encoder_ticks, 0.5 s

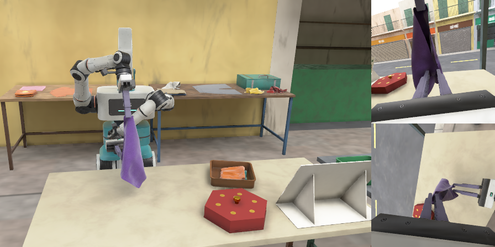R joints 139 1 -118 51 -54 81 129, 598 -26 1195, 46 6 -88, -88 -6 -47, 8. L joints 109 -15 -127 100 32 -103 135, 563 -37 988, 99 16 -4, 16 -99 0, 24. Torso joints 286. Base. Camera 2008 -117 1606, -93 23 -30, 23 97 4
3624,2064,704,2632,1433,2971,3515,8,3294,1882,605,3181,2417,876,3580,24,286,0,0,2048

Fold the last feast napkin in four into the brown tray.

3625,2064,704,2632,1433,2972,3515,5,3285,1888,613,3181,2405,869,3569,20,286,0,0,2048
